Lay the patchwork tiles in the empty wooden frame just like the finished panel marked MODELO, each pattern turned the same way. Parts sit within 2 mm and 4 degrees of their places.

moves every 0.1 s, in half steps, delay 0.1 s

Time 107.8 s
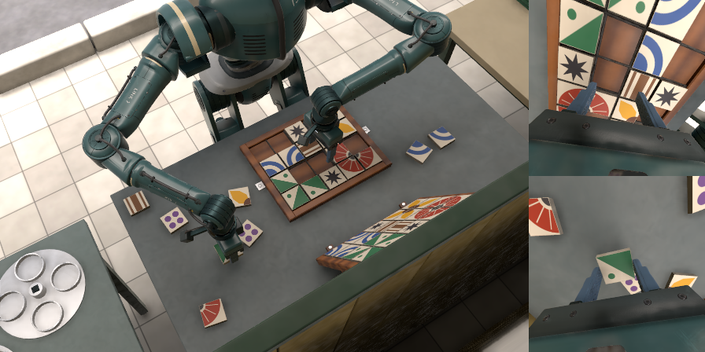C560 R468792364500600500452500588055e404729403 L530794441500600500441500581070e595718474

R565500582 L594500505500490500500
R565500582 L594500505500492500500
R565500582 L594500505500492498500
R563500580 L594500503502490498500
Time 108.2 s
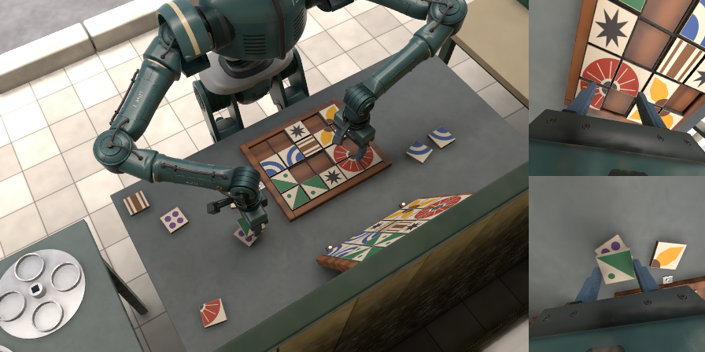C560 R484792384500600500451501587055e410731400 L553794442500600500435500576070e606717488

R563500580502498500500 L594500503502490500500
R565498580 L596500503500490500500
R565498580e570516486 L594500505500492500500e520490551
R565500582e576516489 L594500505500492498500
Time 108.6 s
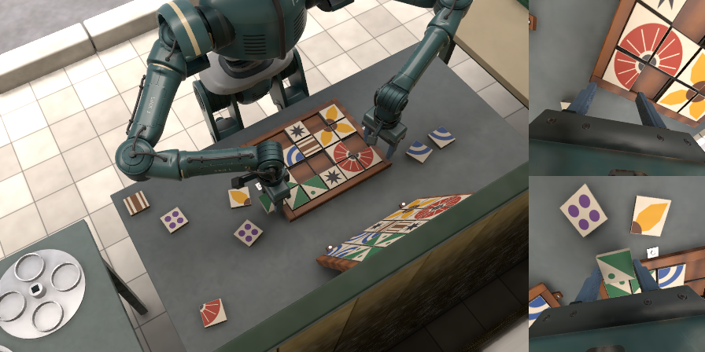C560 R498793401500600500451500587055e422735397 L573794442500600500429500571070e612716501

R565500580e581518493 L594500505500490498500
R563504578e579518497 L590508504500490500500
R558508573 L586516504500490500500
R546510558 L566522504500492500500
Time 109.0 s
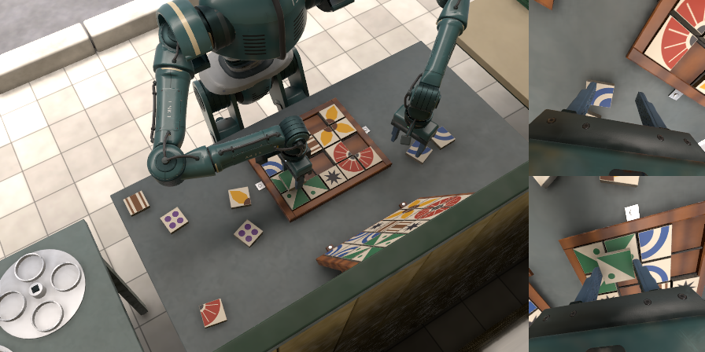C560 R512793418500600500451500587055e439739396 L593796443500600500425499566070e615715510

R533512542 L548522502500494498500
R518508520 L526516501
R505504507
hold
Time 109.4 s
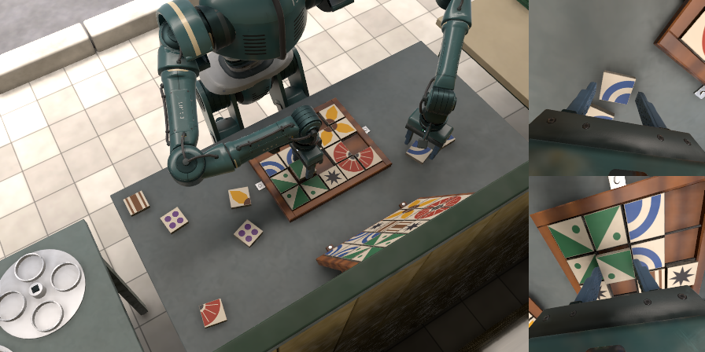C560 R518795426500600500451500587055e449742397 L601799443500600501423500563070e615717512

hold
hold
R500510498500498500500 L498508498
R498522498 L498518498500498500500
R498520498 L500516498
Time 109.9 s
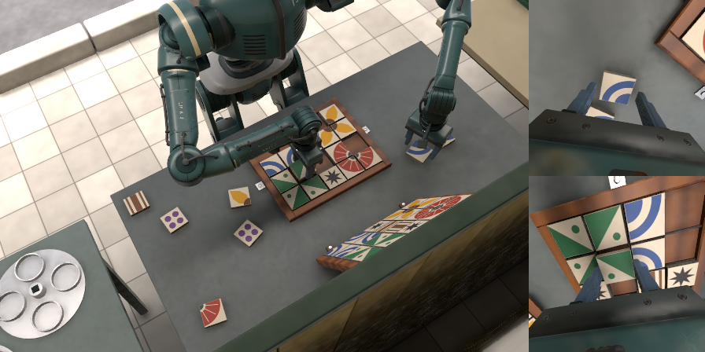C560 R518795426500600501451500587055e449742397 L601800443500600500423500563070e615717512

R500510500 L500508500
hold
hold
R500500500500500500515 L500500500500500500477
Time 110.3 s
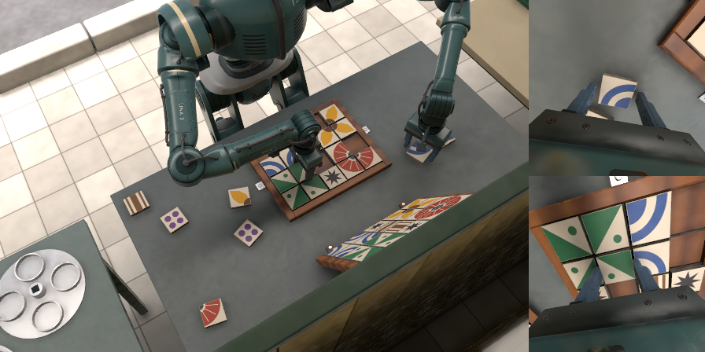C560 R518799425500600501450500587055e448744397 L601802443500600500422500563070e615719511

hold
hold
hold
hold
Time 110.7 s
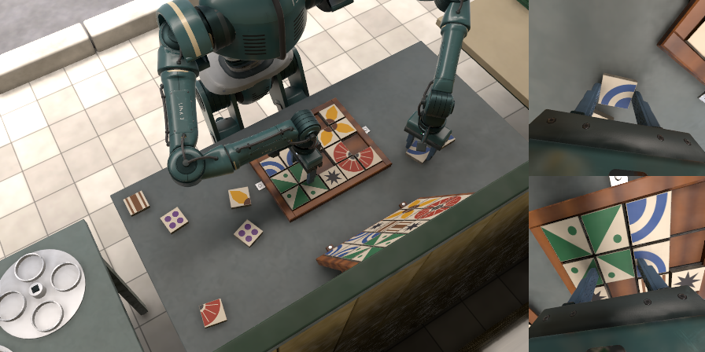C560 R518799425500600501450500587070e448744397 L601802443500600500422500563056e615719511

hold
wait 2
R498482498500502500500
R491466495500506500500
R467472486500512500500
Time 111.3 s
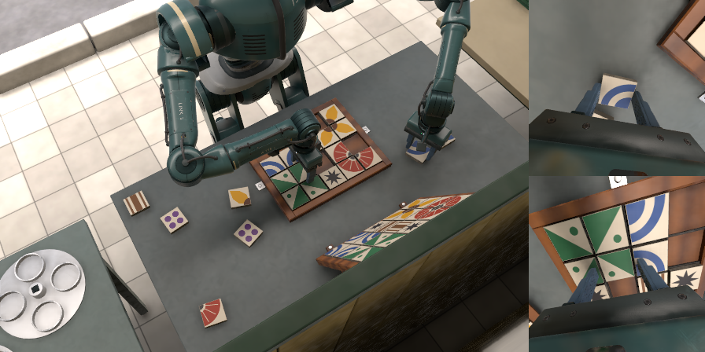C560 R517796425500600501451500587070e448743397 L601802443500600500422500563055e615719511

R440492475500516500500
R417500466500518500500
R406502461500518500500
R402502458500518500500
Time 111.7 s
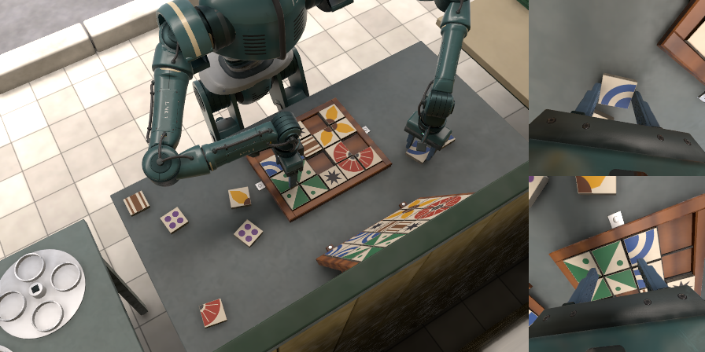C560 R506794420500600500460500592070e435741396 L601802443500600500422500563055e615719511

R400502458500518502500
R404508461500518502500
R410516463500518500500
R429522472500516500500
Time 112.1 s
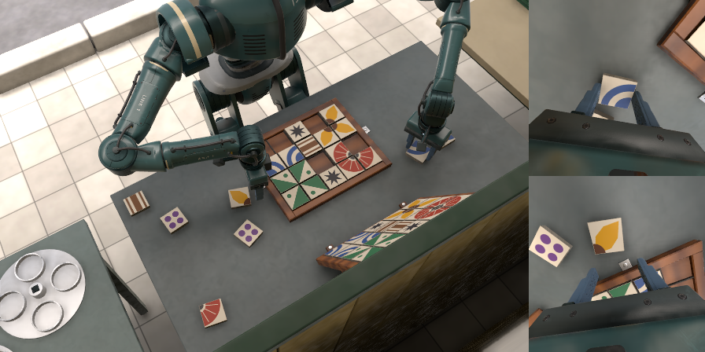C560 R483795411500600500474500597070e411736401 L601802443500600500422500563055e615719511

R450524478500514500500
R473516487
hold
hold
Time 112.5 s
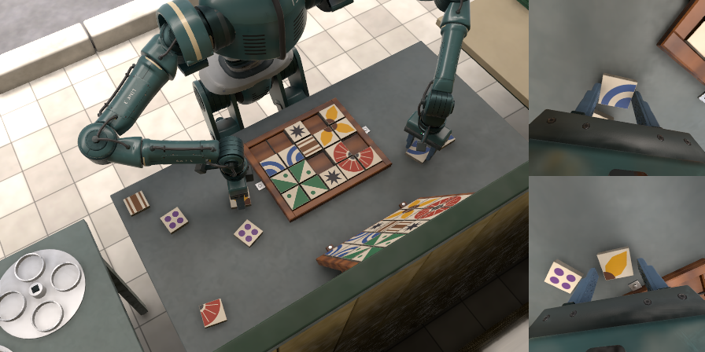C560 R473799407501600500482500598070e399733407 L601802443500600500422500563055e615719511

hold
hold
R500512500
R500522498
R500518500
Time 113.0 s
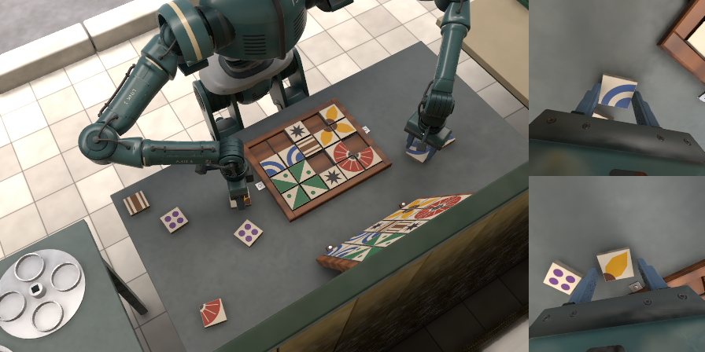C560 R473800407500600500482500598070e399733407 L601802443500600500422500563055e615719511

R502508500500502500500
hold
R500500498
R500500498500500500477
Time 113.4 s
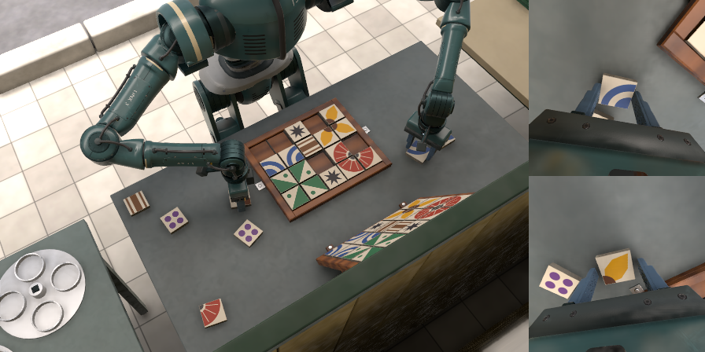C560 R473803407500600500483500599070e400734407 L601802443500600500422500563055e615719511

R500500500
hold
hold
hold
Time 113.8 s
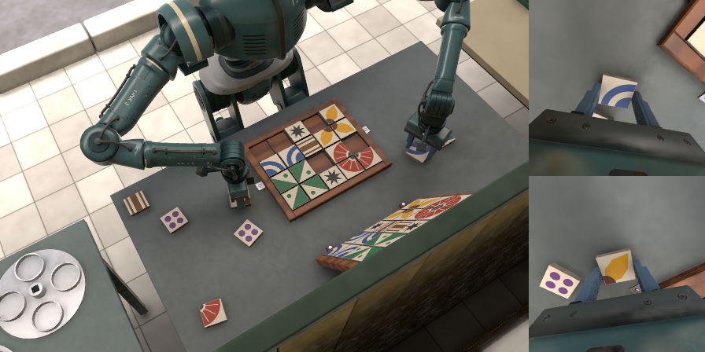C560 R473803407500600500483500599055e400734407 L601802443500600500422500563055e615719511

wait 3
R500476502500498500500
R505454507500494500500e503478492
R523450525500492500500e524486483
R543462547500490502500
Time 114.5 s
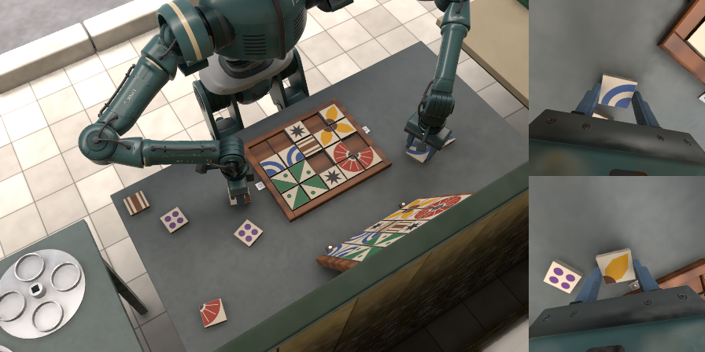C560 R474798407501600500481500598055e400732406 L601802443500600500422500563055e615719511

R559478565500488500500
R568492574500488500500
R571498579500490500500
R571500581500490500500
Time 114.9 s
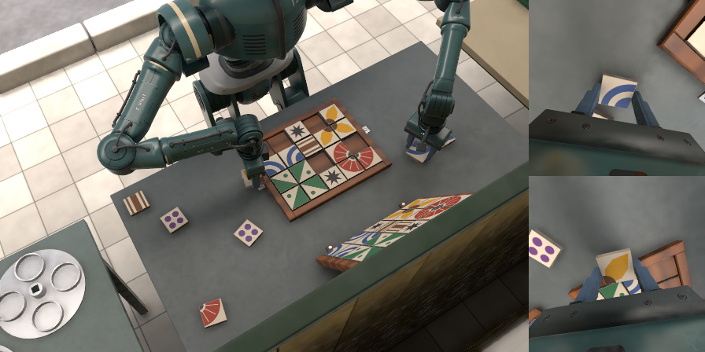C560 R485793420500600500473500596055e413736400 L601802443500600500422500563055e615719511

R573500581500488498500
R573500581502488498500
R571498579502488500500
R571500581500488500500
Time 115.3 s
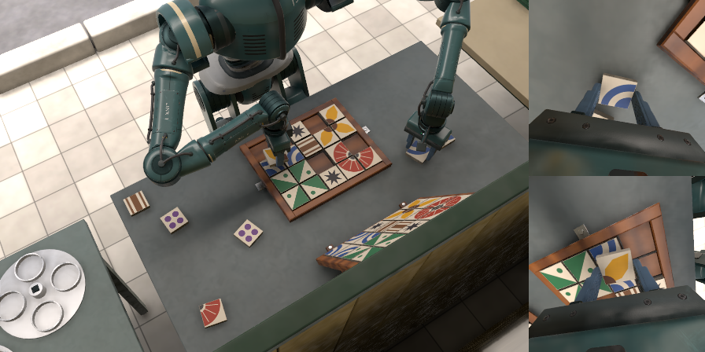C560 R501793437500600500465500594055e438744397 L601802443500600500422500563055e615719511

R571500581500488498500
R571500581500488498500
R568502576500490500500
R564508572500490500500
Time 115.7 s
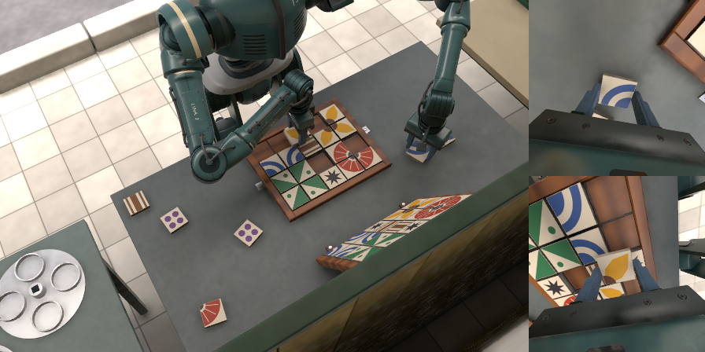C560 R516793454500600500457500590055e463749403 L601802443500600500422500563055e615719511

R552512556500490498500
R538514541500490498500
R520508522
hold
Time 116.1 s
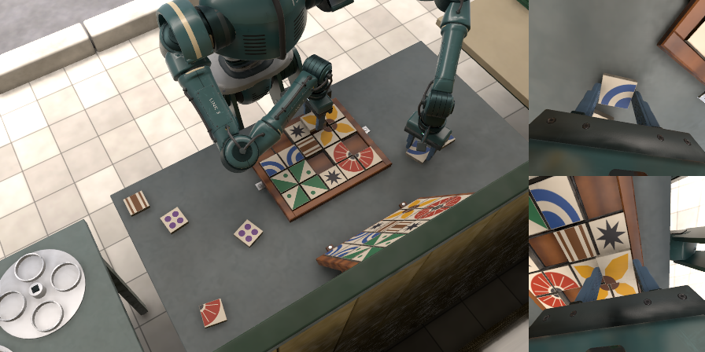C560 R528795467500600500451500587055e479751411 L601802443500600500422500563055e615719511

R500500500
hold
hold
R500510498502500502500
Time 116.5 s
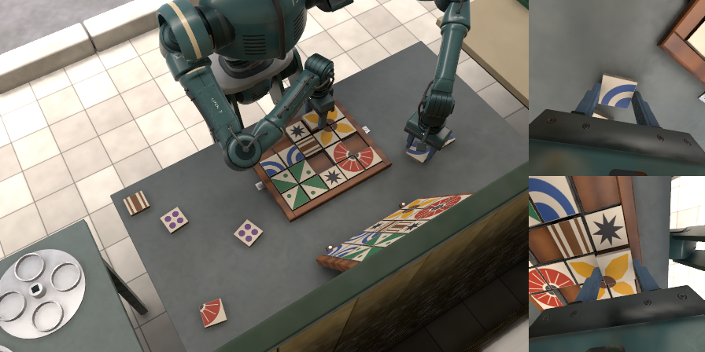C560 R528796468500600500450500587055e479751412 L601802443500600500422500563055e615719511

R502520498
R502518500
R500508500502502500515
R500502500
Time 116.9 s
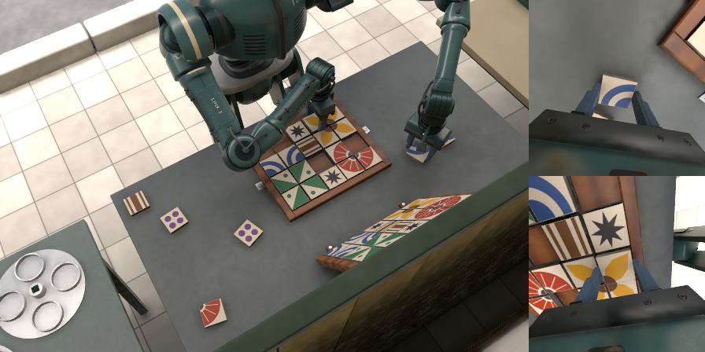C560 R529799467499600501450499587055e479753412 L601802443500600500422500563055e615719511

R500500500500500500500
hold
hold
hold
R498482498 L498476500500496500500
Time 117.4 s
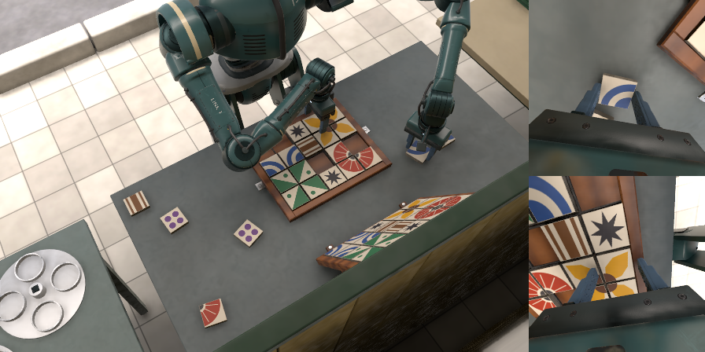C560 R529799467499600501451499587070e479753412 L601802443500600500422500563055e615719511

R493466491 L490452501500492500500
R477472469 L470446501498484500500
R458490445e444482459 L450460500500478500500
R442498427 L430478500500476500500
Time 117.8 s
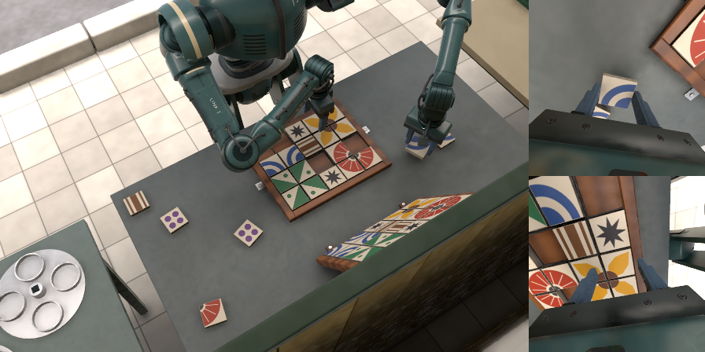C560 R527794465499600501450499587070e477751410 L598795443500600500418500558055e615716513

R431500418 L417492501500474502500
R423500415 L413498500500474502500e490496465
R421502418 L413500500500476500500e488498460
R418502422 L411500500500476500500e485498454
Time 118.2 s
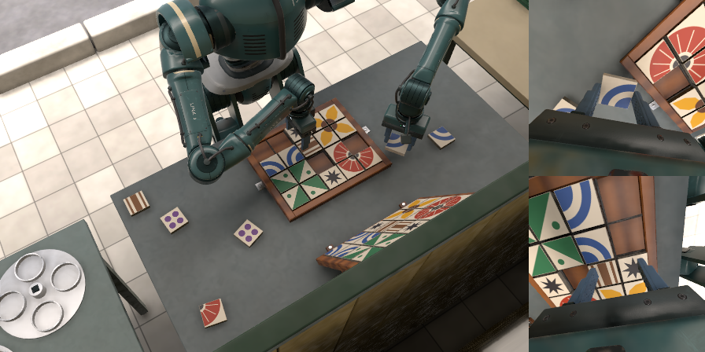C560 R513794448500600501451499587070e455747400 L582792444500600500409500541055e614714508

R414500424 L411500502500474502500
R412500429 L413500502500474502500
R409502433 L415502502500476500500
R405500437 L413500500500476500500
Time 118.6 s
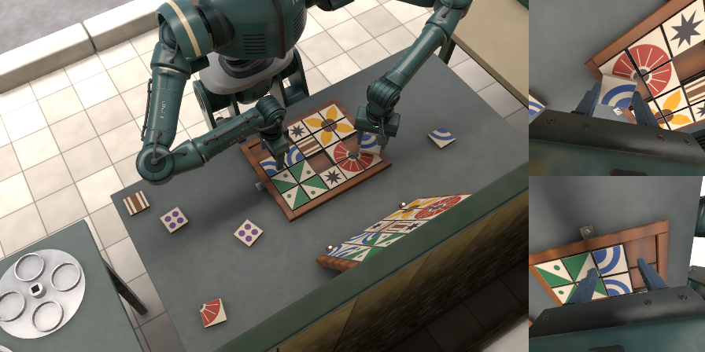C560 R494794432500600501451499587070e427740397 L563792444500600500403500524055e611715498

R402500440 L411500502500474500500
R400500446 L411500502500474502500e464504442
R397502448 L413498502500474502500
R397502454 L415498500500476500500
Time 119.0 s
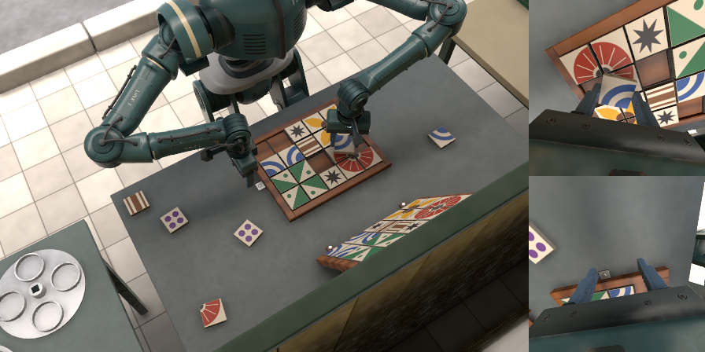C560 R473794419500600501450499587070e400731406 L545792444500600500400500505055e604716486

R394500458 L413500502500476500500
R392500463498500500500 L411500502500474500500
R391500467 L413500502498474502500
R388500473 L413500500498474502500
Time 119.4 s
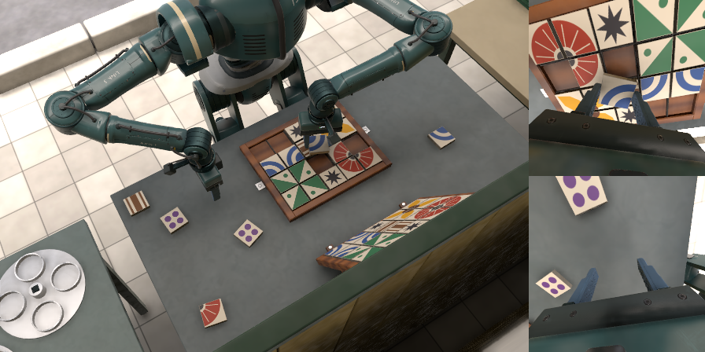C560 R451794410500600501450499587070e380719423 L526792445500600501401500487055e593719473

R388500477e453448589 L413500500500474500500
R387502481e464456586 L411500502500476500500
R389502485 L413500502500476500500
R390508491 L417504501500474502500
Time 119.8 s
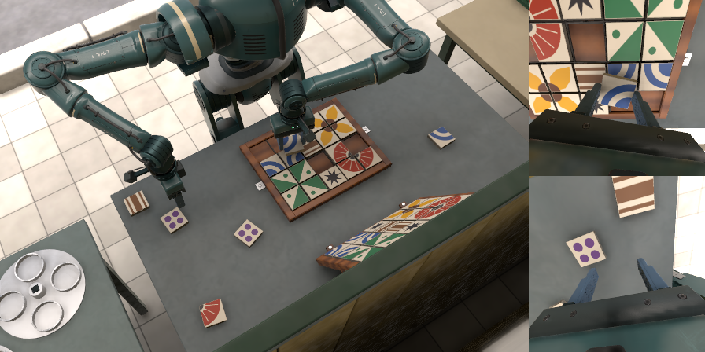C560 R427794405500600500450500587070e370708441 L508792445500600500405500469055e579722463

R398516494500500500500 L423508501500474502500
R418522497 L437512501500478500500
R440524499 L454512501500484500500
R468516500 L476508501500490502500
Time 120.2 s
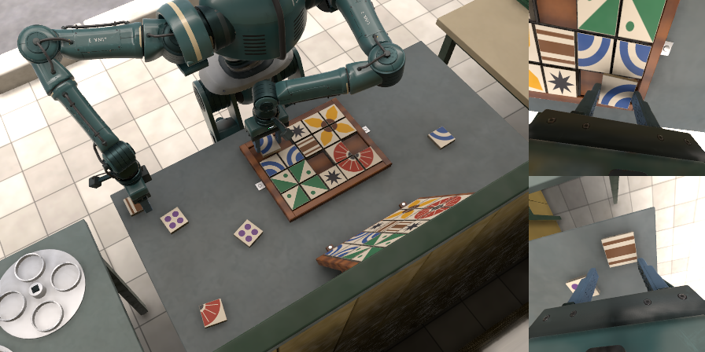C560 R405797403500600500450500587070e367701453 L492794445500600500412500452055e565726456

hold
hold
hold
L500500500
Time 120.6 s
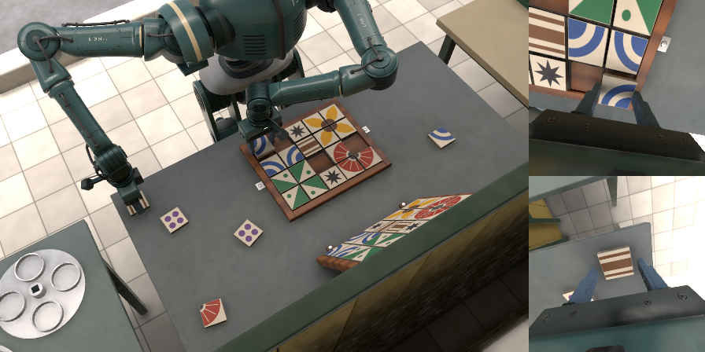C560 R401799403500600500450500587070e367700454 L489795445499600500414500448055e563727456

L500500500500500498500
hold
hold
R498512500e498510498 L500514498
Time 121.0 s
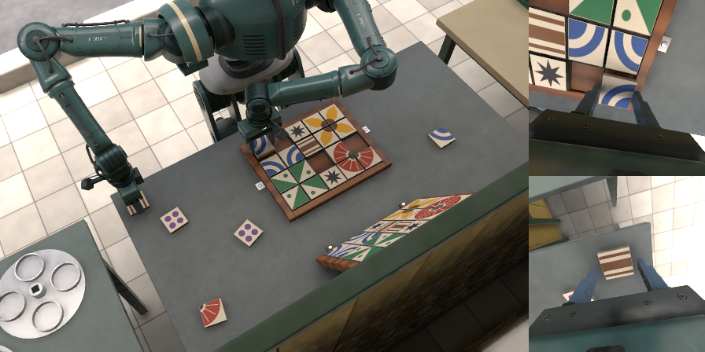C560 R401799403500600500450500587070e367700453 L489795445500600500414500448055e562727456

R498520498 L502528498502500498500
R498518496 L500524498
L500512498
R500502500
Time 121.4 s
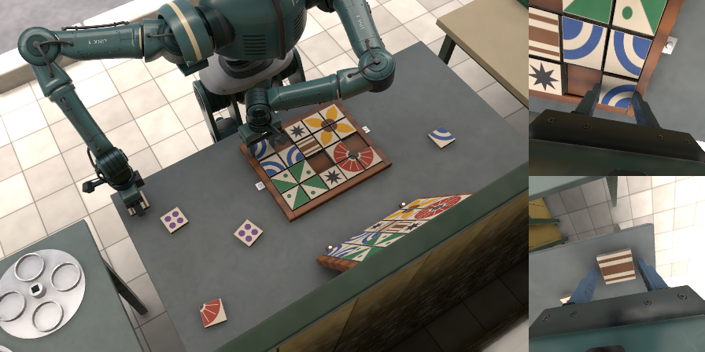C560 R401802403500600500450500587070e367702452 L489799445501600502414502448055e561729456

hold
hold
R500500500500500500477 L500500500500500500515
hold
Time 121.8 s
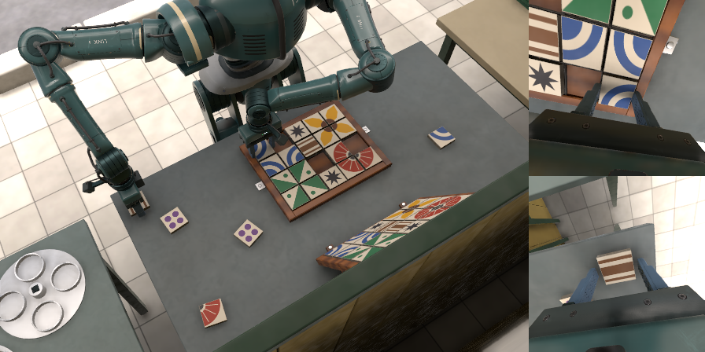C560 R401802403500600500450500587070e367702452 L489799445501600501414502448056e561729456

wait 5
R500500500500500500490
hold
hold
hold
hold
R502478502 L502482500
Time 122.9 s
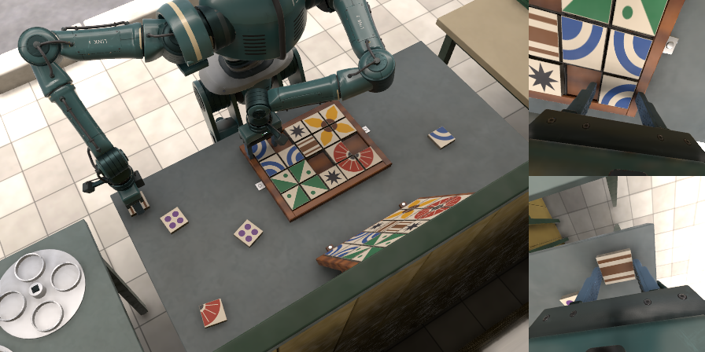C560 R401802403500600500450500587055e367702452 L489799445501600501414502448070e561729456

R510456503 L510466501
R535452508 L538472504
R565464516 L566490506500498500500
R590478521 L592500507e585482534
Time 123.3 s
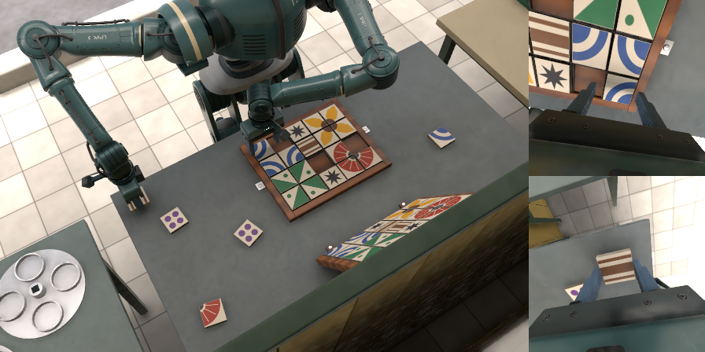C560 R404795404500600500451500587055e367700455 L492794445501600501414501448070e565727456

R602492524 L604500508
R608498525500498500500 L610500509500500500500
R608500527 L608500508
R608500527 L610500511
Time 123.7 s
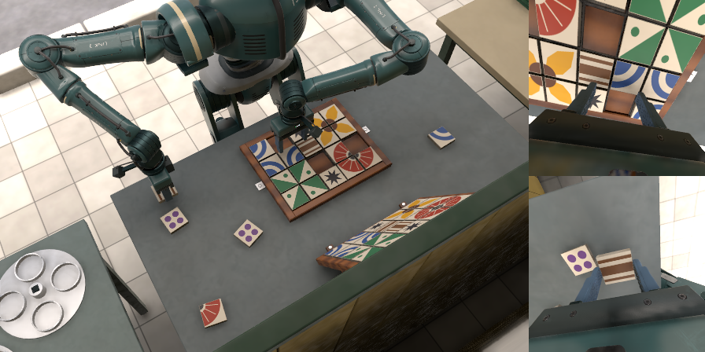C560 R425792409500600500450500587055e369705445 L513794447500600501415501448070e584723466

R610500527 L612500509
R608498525 L610500509500498500500
R608498525 L608500510e563478582
R608500525e587564405 L611500511
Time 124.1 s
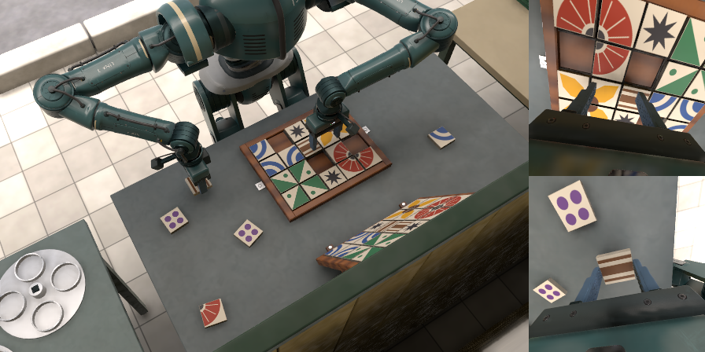C560 R448793414500600500450500586055e378717426 L537794449500600501415500447070e601720482

R608500525e601558411 L610500509
R610498525e612552418 L612500509
R608498527 L610500509
R608500527 L610500511
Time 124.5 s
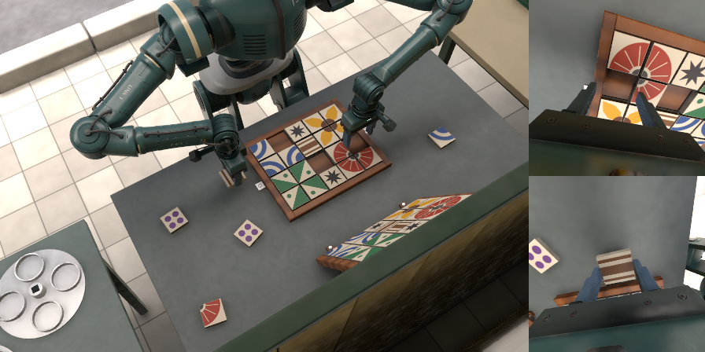C560 R469793419500600500450500587055e399730406 L557794451500600501415500447070e612717501

R610500527 L610500511500498498500
R610500525 L610500509
R608498525498500498500 L608500508
R610498527 L612500509
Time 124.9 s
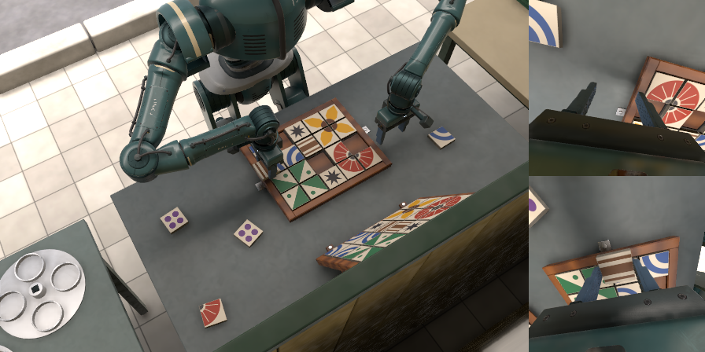C560 R495793425499600501450499587055e426739397 L583794453500600501416501446070e616716516

R608500527 L610500511
R604504524 L606508510500498500500e503498529
R596508521 L596516509e500500516
R578512519 L580522507
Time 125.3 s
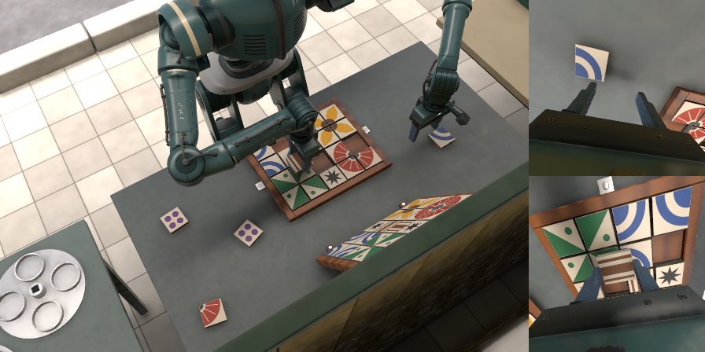C560 R518793430500600500450500587055e451743397 L607795455500600500416500446070e617716525

R555514512 L556524504
R528510505 L528514501
hold
R500500500 L500500500
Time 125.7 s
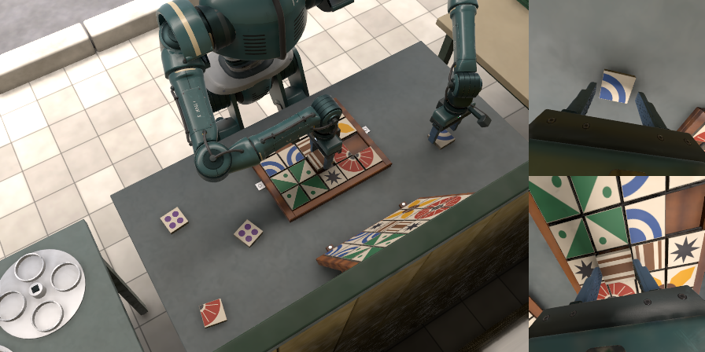C560 R531795433500600500450500587055e464744401 L619799456500600500416500445070e617717526

L500500500
hold
hold
hold
R500510500504500502500 L500510498
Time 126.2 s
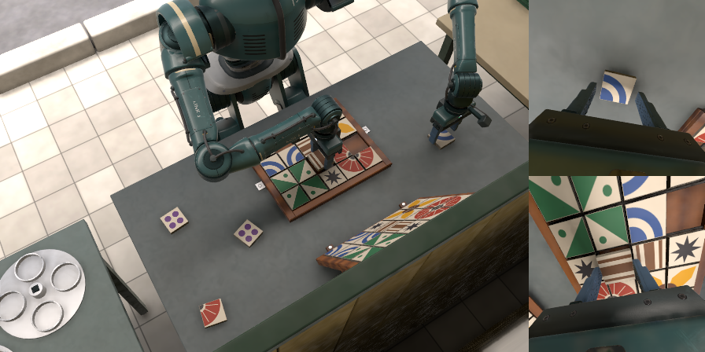C560 R531795433500600500450500587055e463744401 L619799456500600500416500445070e617717526

R500520500506500503500 L502520498
R500518500 L502518498
R500508500502500500500 L500508500
R500502500
